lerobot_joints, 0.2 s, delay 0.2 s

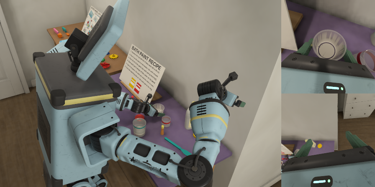R joints 106 66 -74 114 66 -63 -140, 559 -309 486, 80 17 -58, 21 -98 1, 110. L joints 38 28 -58 84 -18 -50 -103, 561 200 21, 83 6 -56, 8 -100 0, 89. Torso joints 500. Base. Camera -165 -832 1127, 39 69 -61, 87 -49 0
{"right_j1.pos": 105.6, "right_j2.pos": 66.3, "right_j3.pos": -74.2, "right_j4.pos": 113.6, "right_j5.pos": 65.9, "right_j6.pos": -62.8, "right_j7.pos": -140.2, "right_grip.pos": 100, "left_j1.pos": 38.1, "left_j2.pos": 28.0, "left_j3.pos": -58.5, "left_j4.pos": 83.8, "left_j5.pos": -17.6, "left_j6.pos": -50.3, "left_j7.pos": -103.5, "left_grip.pos": 81, "t1.pos": 500.4, "forward.pos": 0.0, "left.pos": 0.0, "turn_left.pos": 0.0}

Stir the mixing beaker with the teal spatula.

{"right_j1.pos": 104.5, "right_j2.pos": 65.5, "right_j3.pos": -74.1, "right_j4.pos": 114.5, "right_j5.pos": 64.5, "right_j6.pos": -64.1, "right_j7.pos": -132.3, "right_grip.pos": 64, "left_j1.pos": 37.8, "left_j2.pos": 29.3, "left_j3.pos": -58.4, "left_j4.pos": 87.6, "left_j5.pos": -16.6, "left_j6.pos": -52.6, "left_j7.pos": -104.3, "left_grip.pos": 89, "t1.pos": 500.4, "forward.pos": -0.1, "left.pos": 0.2, "turn_left.pos": 0.0}
